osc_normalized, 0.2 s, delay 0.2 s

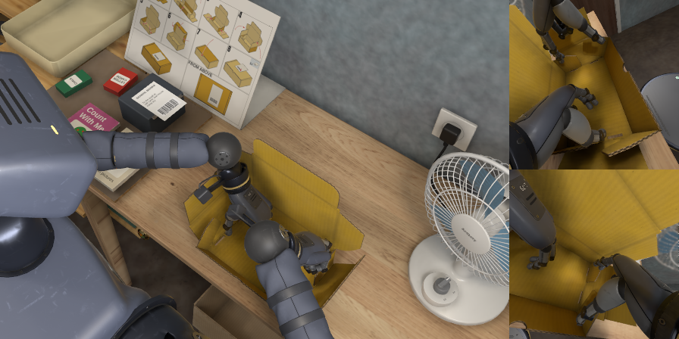R 432 -128 82, -10 -9 -99, 98 -16 -9, 96, tips 15 -12 123, 24 106 124, 6 106 125, -10 40 66, -21 39 59. L 439 26 24, -23 12 -97, -19 97 17, 50, tips 15 -14 124, 24 -79 125, 7 -78 125, -10 -40 66, -22 -39 60. Base. Camera -30 -393 1116, 46 38 -80, 64 -77 1

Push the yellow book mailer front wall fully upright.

[0.000, 0.000, 0.002, 0.000, 0.000, 0.000, -1.00, 0.000, 0.000, 0.000, 0.000, 0.000, 0.000, 0.006, 0.001, -0.003, 0.000, 0.000, 0.000, 0.000, 0.000, 0.000, -0.018, -0.007, -0.005, 0.016, -0.136, 0.110, -0.19, 0.000, 0.000, 0.000, 0.000, 0.000, 0.000, 0.000, 0.000, 0.000, 0.000, 0.000, 0.000, 0.000, 0.000, 0.000, 0.000, 0.000, 0.000]
